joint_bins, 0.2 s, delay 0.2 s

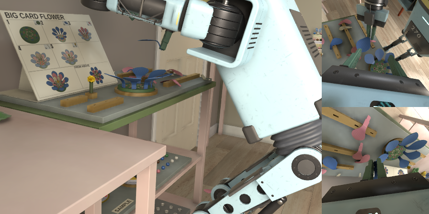R joints 133 51 -85 129 98 -75 -140, 429 -130 975, 19 34 -92, -65 75 15, 11. L joints 134 18 -81 73 -40 90 -66, 487 -12 1086, -44 -54 -72, -78 62 2, 77. Torso joints 344. Base. Camera -218 1121 1085, 44 -86 -25, -88 -47 5

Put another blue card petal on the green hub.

128 129 130 132 127 134 114 20 125 128 127 135 126 121 130 179 129 128 128 128
